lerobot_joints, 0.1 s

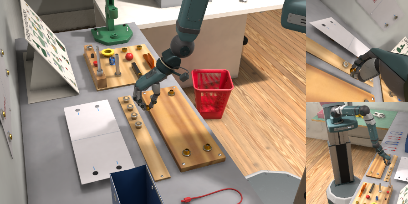R joints -43 72 95 -25 0, 459 397 60, 0 1 -100, 73 68 1, 8, tips 15 35 124, 24 58 126, 6 57 125. Torso joints 872. Base. Camera -135 1216 811, 46 -66 -59, -82 -57 0
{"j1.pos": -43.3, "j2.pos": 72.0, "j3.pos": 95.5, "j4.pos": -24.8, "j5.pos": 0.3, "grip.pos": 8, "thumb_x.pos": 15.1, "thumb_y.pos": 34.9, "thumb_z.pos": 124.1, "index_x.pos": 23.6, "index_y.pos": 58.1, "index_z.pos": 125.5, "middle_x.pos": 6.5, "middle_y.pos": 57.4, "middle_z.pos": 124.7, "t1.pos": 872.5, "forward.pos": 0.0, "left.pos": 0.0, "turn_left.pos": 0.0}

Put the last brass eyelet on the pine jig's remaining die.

{"j1.pos": -38.0, "j2.pos": 71.1, "j3.pos": 98.5, "j4.pos": -26.6, "j5.pos": 0.1, "grip.pos": 0, "thumb_x.pos": 15.8, "thumb_y.pos": 38.8, "thumb_z.pos": 123.1, "index_x.pos": 23.6, "index_y.pos": 56.0, "index_z.pos": 125.1, "middle_x.pos": 6.4, "middle_y.pos": 56.9, "middle_z.pos": 124.3, "t1.pos": 872.5, "forward.pos": 0.0, "left.pos": 0.0, "turn_left.pos": 0.0}
